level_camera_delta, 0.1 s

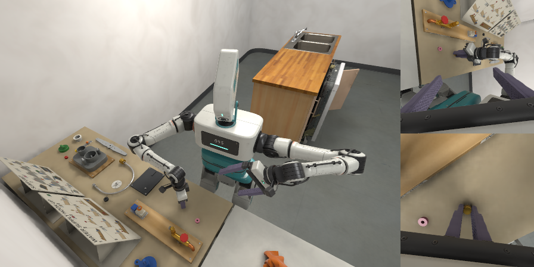R -145 1017 591, -1 100 0, -29 0 96, 20. L 96 718 509, -72 63 30, -58 -78 23, 128. Base. Camera 1033, -3 65 76, 100 5 0

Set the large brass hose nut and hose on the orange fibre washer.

R500500500500500500516 L500500500 B500500500
